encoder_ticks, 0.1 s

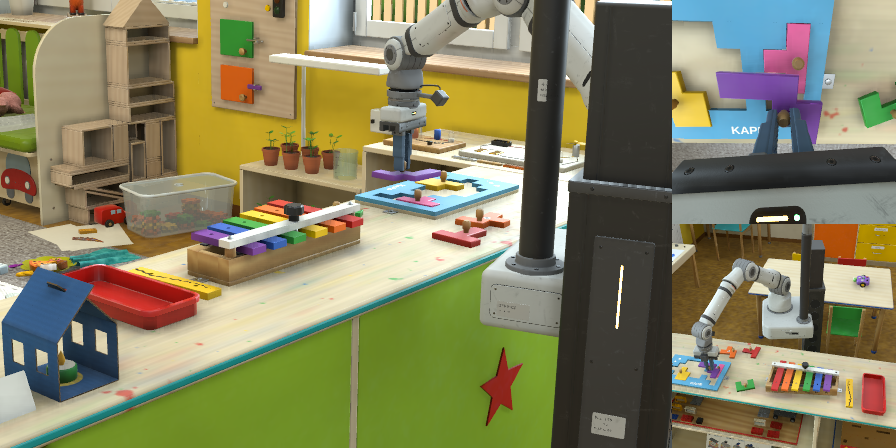R joints -57 49 71 0 61 -24, 418 560 85, -1 -1 -100, -99 15 1, 13. Torso joints 412. Base. Camera -1676 -241 562, 88 40 -26, 42 -91 2
1397,2603,2852,2054,2745,1771,13,412,0,0,2048

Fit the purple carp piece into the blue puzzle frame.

1405,2635,2829,2052,2732,1764,0,412,0,0,2048
